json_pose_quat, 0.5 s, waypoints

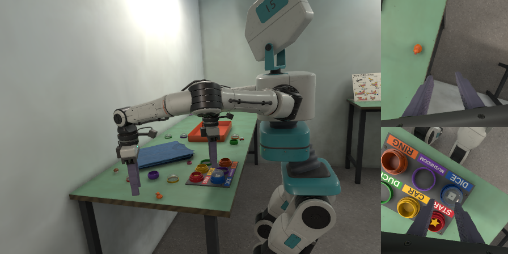R 327 138 82, 0 0 -100, -35 94 0, 45. L 552 401 88, 0 0 -100, -41 91 0, 50. Base. Camera 104 1090 485, 30 -92 -24, -95 -29 -9
{"right": {"position": [0.327, 0.138, 0.082], "rotation": [0.002, -0.180, 0.984, 0.002], "gripper": 0.045}, "left": {"position": [0.552, 0.401, 0.088], "rotation": [0.001, -0.209, 0.978, 0.001], "gripper": 0.050}, "base": [0.000, 0.000, 0.000]}

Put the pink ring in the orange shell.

{"right": {"position": [0.464, 0.000, 0.077], "rotation": [-0.002, -0.179, 0.984, 0.001]}}
